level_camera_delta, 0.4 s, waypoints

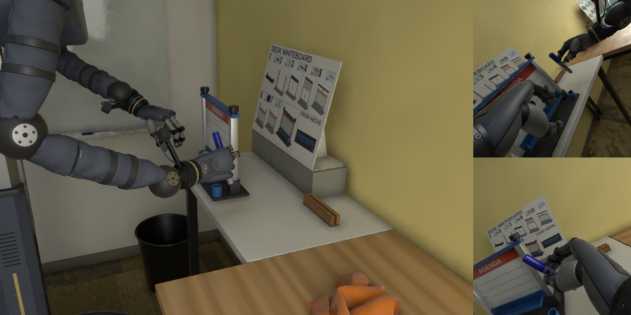R -36 413 1087, 14 26 96, 95 -29 -6, 11, tips 14 30 125, 24 56 126, 7 57 125, -10 43 56, -22 42 50. L -193 439 1235, 39 91 -17, -83 42 36, 36, tips 15 -21 125, 24 -72 125, 6 -72 126, -10 -40 66, -22 -39 60. Camera 571, 0 36 93, 100 0 0

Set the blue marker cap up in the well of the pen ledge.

R466519550526504500489t503521493i498491496m499492496r500500500l500500500 L500500500500500500499r500500500l500500500
